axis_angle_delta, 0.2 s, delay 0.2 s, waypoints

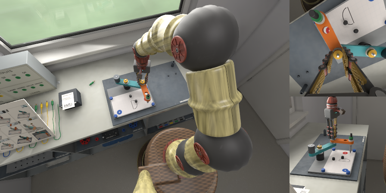R 509 149 144, 0 0 -100, 21 98 0, 27. Camera 39 186 876, 44 -5 -90, -10 -99 0

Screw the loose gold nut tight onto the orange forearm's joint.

position: 0.1 0.2 0.0; rotation: 0.00 0.00 -1.00 54.2; gripper: 1.9
